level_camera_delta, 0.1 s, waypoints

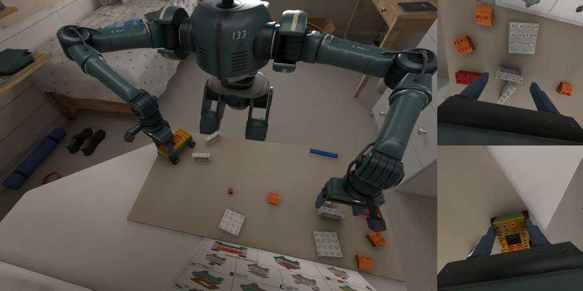R -245 580 445, -1 100 0, -79 0 61, 63. L 292 577 204, 0 100 0, -97 0 25, 88. Base. Camera 653, -6 79 61, 100 7 0

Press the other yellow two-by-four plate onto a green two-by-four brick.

R500501500500500500490 L500499501 B500500500
